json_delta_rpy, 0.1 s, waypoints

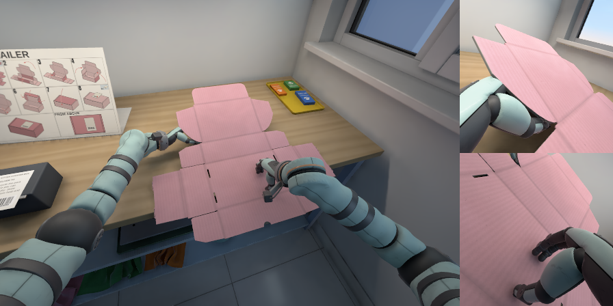R 524 -168 815, 14 3 -99, 97 19 14, 49, tips 13 10 104, 18 71 105, 3 71 104. L 697 24 840, -19 -90 -40, -96 26 -12, 5, tips 12 -31 104, 18 -48 106, 3 -48 105. Base. Head -7 33. Camera 196 -10 1285, 69 -10 -72, -12 -99 3

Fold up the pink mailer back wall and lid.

{"right": {"position": {"x": 2.0, "y": -0.4, "z": -10.9}, "rotation": {"roll": -2.0, "pitch": 10.1, "yaw": -0.2}, "grip": 0.62, "thumb": {"thumb_x": -0.8, "thumb_y": -1.3, "thumb_z": 0.3}, "index": {"index_x": 0.0, "index_y": -1.1, "index_z": 0.4}, "middle": {"middle_x": 0.1, "middle_y": -0.1, "middle_z": 0.3}}, "left": {"position": {"x": 4.5, "y": -0.9, "z": 2.1}, "rotation": {"roll": 0.3, "pitch": 0.1, "yaw": 0.0}, "thumb": {"thumb_x": 0.1, "thumb_y": 0.3, "thumb_z": 0.1}, "index": {"index_x": 0.0, "index_y": -0.2, "index_z": 0.1}, "middle": {"middle_x": 0.1, "middle_y": -0.5, "middle_z": 0.8}}, "base": {"forward": 1.0, "left": 0.0, "turn_left": 0.0}}
